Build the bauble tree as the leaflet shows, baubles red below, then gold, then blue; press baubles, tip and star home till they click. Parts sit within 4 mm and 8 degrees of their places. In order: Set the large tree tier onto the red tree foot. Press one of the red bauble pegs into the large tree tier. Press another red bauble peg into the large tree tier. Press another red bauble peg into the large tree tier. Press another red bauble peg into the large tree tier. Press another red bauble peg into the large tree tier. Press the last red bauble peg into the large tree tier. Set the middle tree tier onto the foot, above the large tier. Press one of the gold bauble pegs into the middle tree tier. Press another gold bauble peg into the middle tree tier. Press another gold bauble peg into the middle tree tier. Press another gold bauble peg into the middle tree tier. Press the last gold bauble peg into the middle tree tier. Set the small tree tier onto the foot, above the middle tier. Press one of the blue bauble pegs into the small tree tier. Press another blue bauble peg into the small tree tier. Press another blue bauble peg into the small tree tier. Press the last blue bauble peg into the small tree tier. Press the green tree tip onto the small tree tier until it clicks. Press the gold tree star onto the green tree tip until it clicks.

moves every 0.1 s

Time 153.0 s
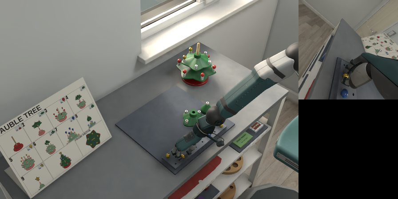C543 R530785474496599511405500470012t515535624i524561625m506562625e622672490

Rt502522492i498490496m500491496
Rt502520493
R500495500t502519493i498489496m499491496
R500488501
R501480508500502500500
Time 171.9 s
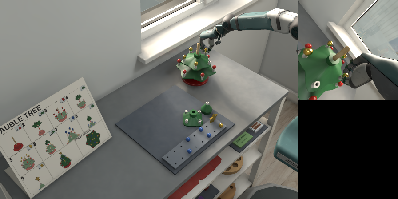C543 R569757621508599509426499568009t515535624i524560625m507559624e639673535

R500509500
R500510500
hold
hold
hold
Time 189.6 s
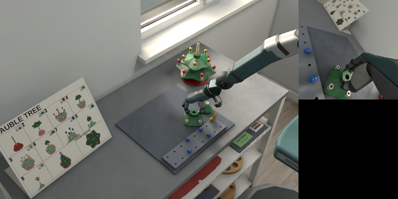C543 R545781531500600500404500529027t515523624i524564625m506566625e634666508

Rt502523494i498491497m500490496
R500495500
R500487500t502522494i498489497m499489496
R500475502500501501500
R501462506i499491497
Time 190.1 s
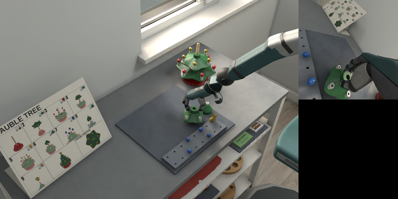C543 R545774532500600500405500530024t516525624i523562625m506566625e637664507

R502453514500503500500
R503451524500505499500
R504456534500507499500
R505462542500509500500
R507468548500510500500
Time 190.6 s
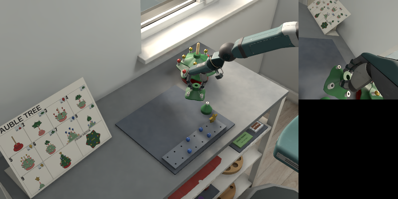C543 R547751547500600500409500541024t516525624i524562625m506566625e648661506

R507471551500510500500
R507472552500510500500
R507472552500510500500
R508472552501509500500
R508472553501509500500
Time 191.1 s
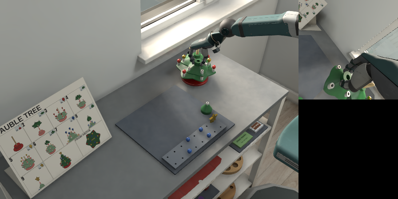C543 R550738570500600500416500555024t516525624i524562625m506566625e648661511

R508472553500509500500
R507473552500509500500
R507472552501508500500
R508472552501508500500
R508479549501507500500
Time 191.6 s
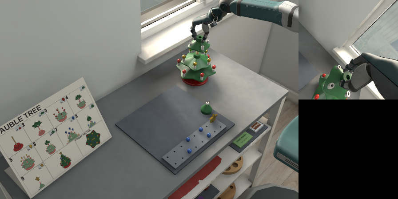C543 R553723596500600500426500567024t516525624i524562625m506566625e643665521

R507491545500507500500
R506504534500505500500t500521494m500488495
R504512519
R502512506
hold
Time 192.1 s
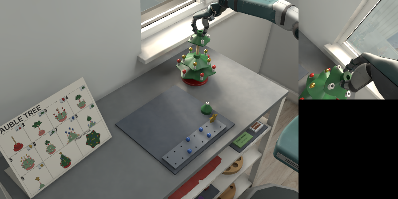C543 R555725610500600500431500572024t515525624i524562625m506566625e639669528

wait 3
R500500500
hold
hold
R499502500501499500500
R498504499501497499500
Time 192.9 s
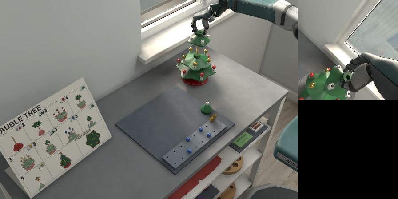C543 R555726610500600501430500571024t515525624i524562625m506566625e639669528

R498506499501497498500
R498508499501497499500
R499512499
R500516499
R500524500500500500500
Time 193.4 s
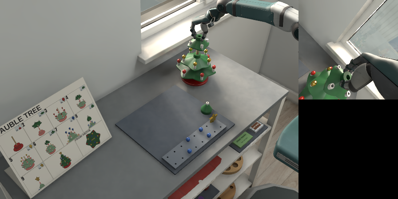C543 R555732610502600502428500569024t515525624i524562625m506566625e639670529

R500530500
R500527500
R500521500
R501515500
R501511501
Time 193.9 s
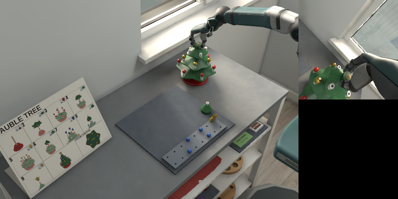C543 R555743610502600502428500569024t515525624i524562625m506566625e637671530

hold
hold
R500500501
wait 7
Rt502520494i498493498m500489496
Rt501510498i499497499m500495498
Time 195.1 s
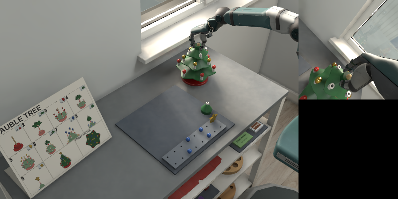C543 R555744610502600502428500569024t516525624i524562625m506566625e637671530

R500501500t500499500i500501500m500501500
Rt499498500i500502500m500502500
Rt499496500i500504500m500504500
Rt499490500i500514500m500510500
Ri500514500
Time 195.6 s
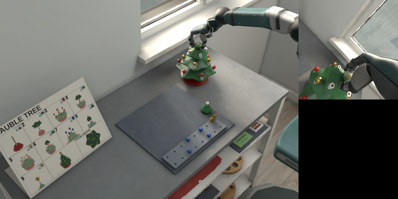C543 R555744610502600502428500569040t515517624i524571625m506574625e637671530

Rt500496500i500510500m500506500
Ri500503500
Rt500502500
hold
Rt500501500
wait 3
R501495500
R501487500
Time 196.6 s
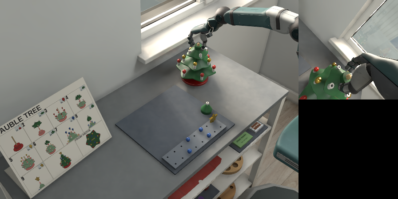C543 R555743610502600502428500569046t515516624i524577625m506578625e637671530

R500479493500499500500
R500474482500497500500
R500482468501494499500
R499499456501492499500
R499513449501491499500
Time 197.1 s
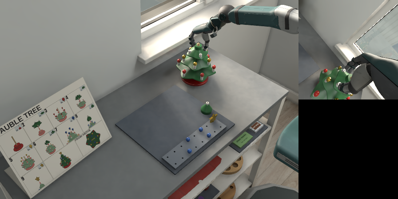C543 R555737596502600504422500562046t515516624i524577625m506578625e642666522

R498519447501490499500
R498519446501490499500
R498519447501490499500
R498519446501489499500
R498519445501489499500
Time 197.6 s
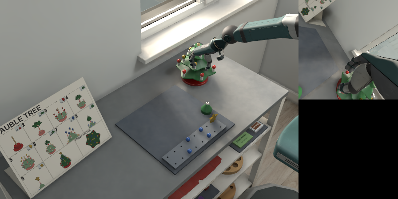C543 R554747569503600507411499546046t515516624i524577625m506578625e648661511

R498519446500489499500
R498519446501488499500
R498519446501487499500
R498519445501487499500
R497519445501487500500
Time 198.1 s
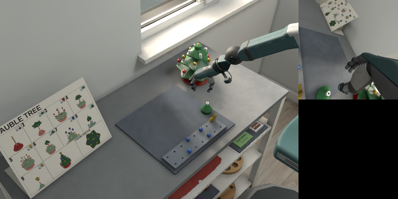C543 R554757542502599510403500525046t515516624i524577625m506578625e652660505

R498519444501487500500
R498520445500487500500
R498520445501486500500
R498524450501487500500
R499529460500490499500
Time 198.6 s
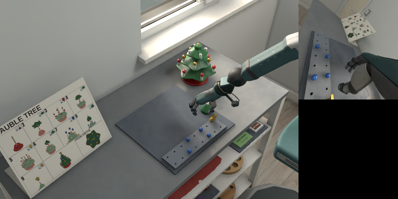C543 R553768517500599512400500502046t515516624i524577625m506578625e650660501

R499530474500494499500
R499524486500497500500
R499514494
hold
hold
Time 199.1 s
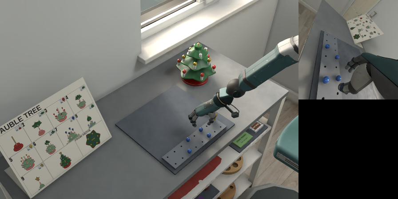C543 R552776512500599512400500498046t515516624i524577625m506578625e643662501

R500500499
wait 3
R501506500t500507500i500493500m500493500
R501513500500500500500t500512500i500488500m500488500
R500516500t500502500i500499500m500499500
R500515500t501509498i499496499m500496498
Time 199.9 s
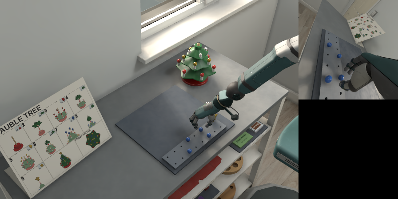C543 R553780511500599512400500498031t515524625i524569625m506570626e640663501

R500513500t500504500i500496500m500496500
R500511500t500503500i500496500m500495500
R500507500t500501501i500497501m500497501
Rt500506499i500497499m500497499
Rt500499500i500499500m501500500
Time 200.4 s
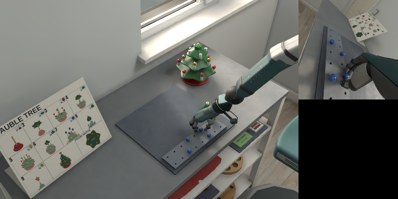C543 R553785511500599512400500498024t515528624i524566626m506566625e637664502

Rt500499500m501500500
hold
hold
Rm499500500
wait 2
Rt500504500i500495500m500495500
hold
Rt500504500i500495500m500495500
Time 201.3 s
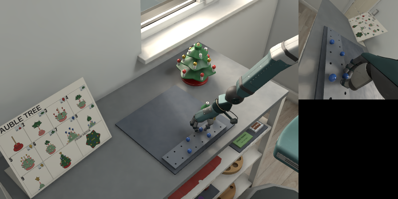C543 R553785511500599512400500498019t515530624i524563626m506563625e637664502

Rt500504500i500494500m500495500
Rt500501500m500495500
Rt500503499i500498499m500499499
Rt501511497i499496498m500496498
Rt502519494i498492497m500493496
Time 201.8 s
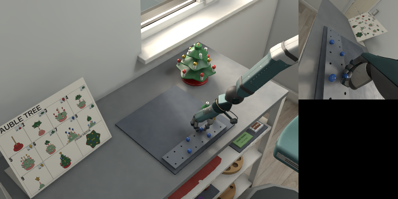C543 R553785511500599512400500498012t515532624i524559625m506559625e637664502

R501496500t502520493i498491497m499491496
R500487500t502520493i498489496m499490496
R500475505500501500500
R499463514500503500500
R498461527500507500500m500490495
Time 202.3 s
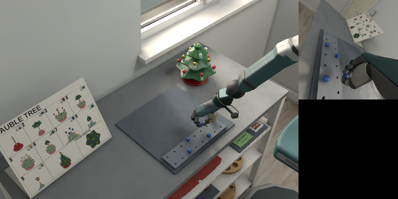C543 R552776514500599512400500500009t516535624i524558625m506559625e644662501

R497467542500510500500
R496475552500512499500
R495478556500512500500
R496479558501512500500
R497480558501511500500
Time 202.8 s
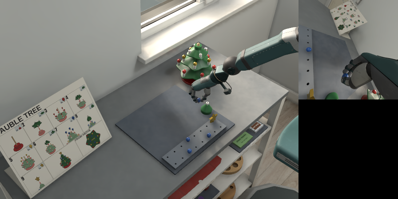C543 R551763535502599511402500517009t516534624i524558625m506559625e648661505

R497480559501511500500
R496480559500511500500
R497479559500510500500
R497479559501509500500
R497479558501509500500
